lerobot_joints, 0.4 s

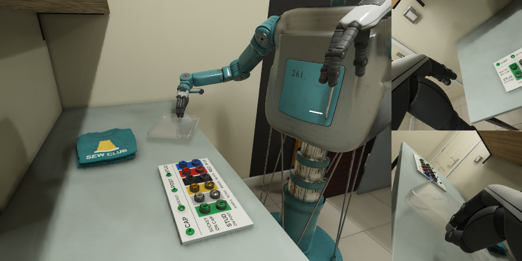R joints -22 46 32 83 122 -71 -91, 341 -468 46, 35 36 -87, 60 62 50, 0, tips 16 42 123, 21 54 125, 5 55 125. L joints 90 55 -48 136 77 -110 70, 398 222 350, 0 0 -100, -100 0 0, 96, tips 15 12 123, 21 -106 124, 4 -106 125. Torso joints 326. Base. Camera 866 431 429, -51 -76 -41, -83 56 0
{"right_j1.pos": -21.9, "right_j2.pos": 46.3, "right_j3.pos": 31.7, "right_j4.pos": 83.0, "right_j5.pos": 121.6, "right_j6.pos": -70.8, "right_j7.pos": -91.1, "right_grip.pos": 0, "right_thumb_x.pos": 15.5, "right_thumb_y.pos": 42.0, "right_thumb_z.pos": 123.0, "right_index_x.pos": 21.2, "right_index_y.pos": 54.1, "right_index_z.pos": 125.1, "right_middle_x.pos": 4.8, "right_middle_y.pos": 54.9, "right_middle_z.pos": 125.1, "left_j1.pos": 90.4, "left_j2.pos": 55.0, "left_j3.pos": -47.8, "left_j4.pos": 135.8, "left_j5.pos": 76.7, "left_j6.pos": -109.5, "left_j7.pos": 69.7, "left_grip.pos": 100, "left_thumb_x.pos": 15.2, "left_thumb_y.pos": 12.0, "left_thumb_z.pos": 123.1, "left_index_x.pos": 21.2, "left_index_y.pos": -105.7, "left_index_z.pos": 124.2, "left_middle_x.pos": 4.1, "left_middle_y.pos": -106.2, "left_middle_z.pos": 125.3, "t1.pos": 325.8, "forward.pos": 0.0, "left.pos": 0.0, "turn_left.pos": 0.0}

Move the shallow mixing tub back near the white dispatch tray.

{"right_j1.pos": -28.2, "right_j2.pos": 43.7, "right_j3.pos": 43.1, "right_j4.pos": 76.2, "right_j5.pos": 123.8, "right_j6.pos": -67.7, "right_j7.pos": -90.9, "right_grip.pos": 0, "right_thumb_x.pos": 19.7, "right_thumb_y.pos": 71.1, "right_thumb_z.pos": 107.1, "right_index_x.pos": 18.9, "right_index_y.pos": 31.8, "right_index_z.pos": 113.4, "right_middle_x.pos": 5.0, "right_middle_y.pos": 42.4, "right_middle_z.pos": 118.4, "left_j1.pos": 90.4, "left_j2.pos": 54.9, "left_j3.pos": -47.9, "left_j4.pos": 135.7, "left_j5.pos": 76.6, "left_j6.pos": -109.5, "left_j7.pos": 69.7, "left_grip.pos": 100, "left_thumb_x.pos": 15.2, "left_thumb_y.pos": 12.0, "left_thumb_z.pos": 123.1, "left_index_x.pos": 21.2, "left_index_y.pos": -105.7, "left_index_z.pos": 124.2, "left_middle_x.pos": 4.1, "left_middle_y.pos": -106.2, "left_middle_z.pos": 125.3, "t1.pos": 325.7, "forward.pos": -0.1, "left.pos": 0.0, "turn_left.pos": 0.0}
